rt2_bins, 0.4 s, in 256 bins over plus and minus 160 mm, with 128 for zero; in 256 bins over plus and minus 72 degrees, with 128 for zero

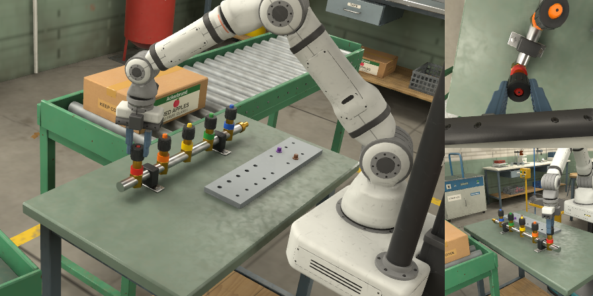R 608 238 127, -1 0 -100, -86 -51 1, 32. Base. Camera -378 1245 866, 52 -73 -45, -77 -63 12

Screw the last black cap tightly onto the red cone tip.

0 128 128 124 128 128 128 208 128 128 128
